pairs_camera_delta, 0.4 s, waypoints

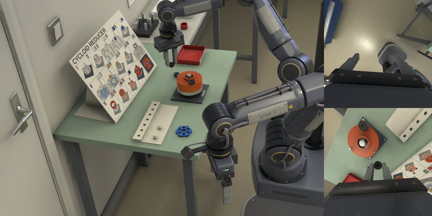R 37 -186 1966, 9 79 61, -89 33 -30, 23. L 159 206 1331, 9 79 61, -19 -59 79, 110. Base. Camera 1186, -9 -79 -61

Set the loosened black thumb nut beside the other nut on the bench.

R: position x=-10 y=-5 z=+9 rotation rx=+1.6 ry=+14.0 rz=+10.6 grip=-11 | L: position x=+0 y=+0 z=+0 rotation rx=+0.0 ry=-0.1 rz=+0.1 | base forward=+0 left=+0 turn_left=+0.0
